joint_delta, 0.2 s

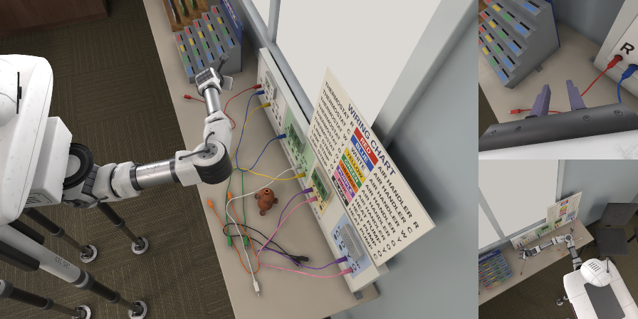R joints 8 102 -98 104 -107 42 41, 663 483 898, 26 64 -72, 93 -38 0, 32. Torso joints 569. Base. Camera 609 -462 1850, 6 52 -85, 99 -12 0

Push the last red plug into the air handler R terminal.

R511486507497582468357500 B500500500
